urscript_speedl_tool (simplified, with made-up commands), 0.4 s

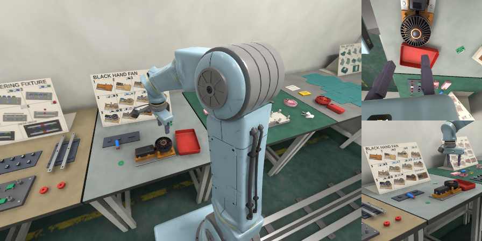R -88 410 446, 0 100 0, -59 0 81, 49. Base. Camera 584, 0 66 75, 100 0 0

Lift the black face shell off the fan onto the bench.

speedl(in_tool([0.155, 0.075, 0.107, 0.00, 0.01, 0.61]), a=5)
rq_move(81)
set_base([0.000, 0.000, 0.000])
